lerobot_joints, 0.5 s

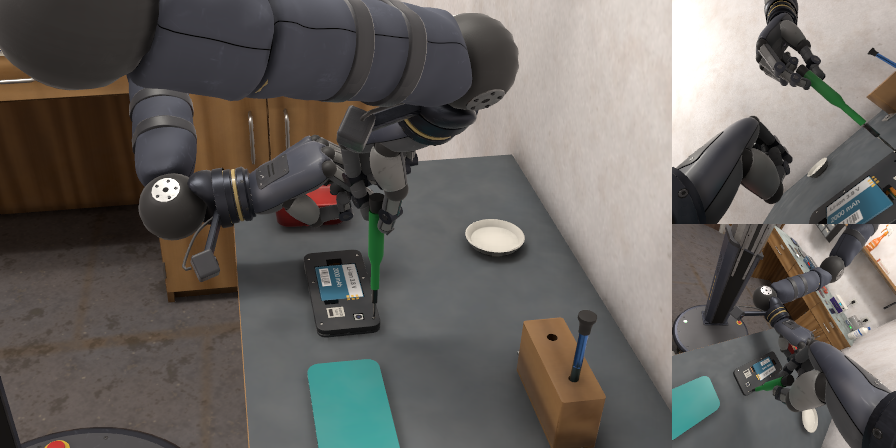R joints 69 36 -92 73 117 -73 -106, 498 -153 1022, 6 5 -100, -66 75 0, 2, tips 16 36 125, 16 62 125, 7 45 63, -10 43 56, -21 40 52. L joints 21 -2 -84 60 -76 -89 106, 490 -36 961, 83 26 -49, -51 2 -86, 0, tips 21 -44 81, 17 -48 124, 6 -44 74, -10 -40 66, -23 -38 60. Torso joints 921. Base. Camera 509 -868 1489, -6 83 -56, 100 7 -1
{"right_j1.pos": 69.0, "right_j2.pos": 36.2, "right_j3.pos": -92.1, "right_j4.pos": 73.4, "right_j5.pos": 116.7, "right_j6.pos": -72.8, "right_j7.pos": -105.8, "right_grip.pos": 2, "right_thumb_x.pos": 15.5, "right_thumb_y.pos": 35.9, "right_thumb_z.pos": 124.5, "right_index_x.pos": 15.7, "right_index_y.pos": 61.6, "right_index_z.pos": 124.7, "right_middle_x.pos": 6.7, "right_middle_y.pos": 44.7, "right_middle_z.pos": 63.1, "right_ring_x.pos": -9.8, "right_ring_y.pos": 43.1, "right_ring_z.pos": 56.4, "right_little_x.pos": -20.9, "right_little_y.pos": 39.8, "right_little_z.pos": 52.0, "left_j1.pos": 20.6, "left_j2.pos": -2.1, "left_j3.pos": -83.9, "left_j4.pos": 59.8, "left_j5.pos": -76.1, "left_j6.pos": -88.6, "left_j7.pos": 106.0, "left_grip.pos": 0, "left_thumb_x.pos": 21.1, "left_thumb_y.pos": -44.0, "left_thumb_z.pos": 80.6, "left_index_x.pos": 17.2, "left_index_y.pos": -47.9, "left_index_z.pos": 124.4, "left_middle_x.pos": 6.1, "left_middle_y.pos": -43.7, "left_middle_z.pos": 74.1, "left_ring_x.pos": -10.2, "left_ring_y.pos": -40.4, "left_ring_z.pos": 66.4, "left_little_x.pos": -22.6, "left_little_y.pos": -38.3, "left_little_z.pos": 60.1, "t1.pos": 920.5, "forward.pos": 0.0, "left.pos": 0.0, "turn_left.pos": 0.0}

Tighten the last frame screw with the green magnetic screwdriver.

{"right_j1.pos": 68.9, "right_j2.pos": 36.1, "right_j3.pos": -92.1, "right_j4.pos": 73.3, "right_j5.pos": 116.6, "right_j6.pos": -72.8, "right_j7.pos": -105.8, "right_grip.pos": 0, "right_thumb_x.pos": 16.4, "right_thumb_y.pos": 45.1, "right_thumb_z.pos": 121.2, "right_index_x.pos": 17.3, "right_index_y.pos": 52.5, "right_index_z.pos": 122.1, "right_middle_x.pos": 6.7, "right_middle_y.pos": 44.8, "right_middle_z.pos": 63.1, "right_ring_x.pos": -10.0, "right_ring_y.pos": 42.4, "right_ring_z.pos": 55.7, "right_little_x.pos": -20.3, "right_little_y.pos": 39.7, "right_little_z.pos": 52.4, "left_j1.pos": 20.6, "left_j2.pos": -2.0, "left_j3.pos": -83.9, "left_j4.pos": 59.8, "left_j5.pos": -76.1, "left_j6.pos": -88.6, "left_j7.pos": 106.0, "left_grip.pos": 0, "left_thumb_x.pos": 21.1, "left_thumb_y.pos": -43.9, "left_thumb_z.pos": 80.6, "left_index_x.pos": 16.8, "left_index_y.pos": -47.8, "left_index_z.pos": 125.0, "left_middle_x.pos": 5.9, "left_middle_y.pos": -43.9, "left_middle_z.pos": 74.8, "left_ring_x.pos": -9.9, "left_ring_y.pos": -40.3, "left_ring_z.pos": 66.1, "left_little_x.pos": -22.6, "left_little_y.pos": -38.4, "left_little_z.pos": 60.0, "t1.pos": 920.5, "forward.pos": 0.2, "left.pos": -0.1, "turn_left.pos": 0.0}
